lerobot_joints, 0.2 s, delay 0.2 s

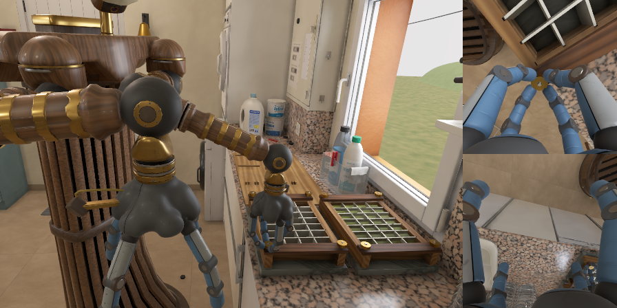R joints 74 96 -82 106 98 -96 -57, 616 -469 323, 0 0 -100, 0 100 0, 195, tips 0 -110 179, 109 0 179, 0 109 179, -109 0 179. L joints -66 97 112 95 -96 -67 -163, 664 -22 111, 0 0 -100, 73 68 0, 23, tips 0 21 179, 22 1 179, 1 -21 179, -21 0 178. Torso joints 431. Base. Camera 895 -788 697, -41 84 -35, 89 45 4
{"right_j1.pos": 73.6, "right_j2.pos": 95.6, "right_j3.pos": -81.6, "right_j4.pos": 106.2, "right_j5.pos": 97.5, "right_j6.pos": -96.3, "right_j7.pos": -56.6, "right_grip.pos": 100, "right_thumb_x.pos": 0.0, "right_thumb_y.pos": -109.6, "right_thumb_z.pos": 178.9, "right_index_x.pos": 109.4, "right_index_y.pos": 0.0, "right_index_z.pos": 179.0, "right_middle_x.pos": 0.0, "right_middle_y.pos": 109.4, "right_middle_z.pos": 179.0, "right_ring_x.pos": -109.4, "right_ring_y.pos": 0.0, "right_ring_z.pos": 179.0, "left_j1.pos": -66.1, "left_j2.pos": 97.4, "left_j3.pos": 112.1, "left_j4.pos": 94.8, "left_j5.pos": -95.9, "left_j6.pos": -67.3, "left_j7.pos": -163.1, "left_grip.pos": 12, "left_thumb_x.pos": 0.0, "left_thumb_y.pos": 21.2, "left_thumb_z.pos": 178.6, "left_index_x.pos": 22.2, "left_index_y.pos": 0.6, "left_index_z.pos": 178.9, "left_middle_x.pos": 1.0, "left_middle_y.pos": -21.5, "left_middle_z.pos": 178.9, "left_ring_x.pos": -20.6, "left_ring_y.pos": -0.2, "left_ring_z.pos": 178.4, "t1.pos": 431.4, "forward.pos": 0.0, "left.pos": 0.0, "turn_left.pos": 0.0}

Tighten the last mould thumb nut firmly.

{"right_j1.pos": 73.6, "right_j2.pos": 95.6, "right_j3.pos": -81.7, "right_j4.pos": 106.2, "right_j5.pos": 97.5, "right_j6.pos": -96.3, "right_j7.pos": -56.6, "right_grip.pos": 100, "right_thumb_x.pos": 0.0, "right_thumb_y.pos": -109.6, "right_thumb_z.pos": 178.9, "right_index_x.pos": 109.4, "right_index_y.pos": 0.0, "right_index_z.pos": 179.0, "right_middle_x.pos": 0.0, "right_middle_y.pos": 109.4, "right_middle_z.pos": 179.0, "right_ring_x.pos": -109.4, "right_ring_y.pos": 0.0, "right_ring_z.pos": 179.0, "left_j1.pos": -66.0, "left_j2.pos": 97.5, "left_j3.pos": 112.0, "left_j4.pos": 95.0, "left_j5.pos": -95.6, "left_j6.pos": -67.6, "left_j7.pos": -151.8, "left_grip.pos": 14, "left_thumb_x.pos": 0.0, "left_thumb_y.pos": 24.2, "left_thumb_z.pos": 178.9, "left_index_x.pos": 24.3, "left_index_y.pos": 0.8, "left_index_z.pos": 179.2, "left_middle_x.pos": 1.3, "left_middle_y.pos": -24.3, "left_middle_z.pos": 179.2, "left_ring_x.pos": -23.3, "left_ring_y.pos": -0.3, "left_ring_z.pos": 178.5, "t1.pos": 431.4, "forward.pos": 0.0, "left.pos": 0.0, "turn_left.pos": 0.0}
